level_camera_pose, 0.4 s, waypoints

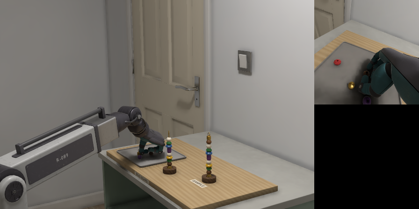R -40 585 1749, -14 94 32, 92 0 39, 5, tips 18 30 104, 18 65 105, 7 36 87, -8 32 78, -18 32 70. Base. Camera 615, -1 22 98, 100 3 0
R490646687486594532592500539005t500500500i500500500m500500500r500500500l500500500 B500500500

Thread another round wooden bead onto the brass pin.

R490648687486594532592500540000t500505500i501493498m500500499r500500499
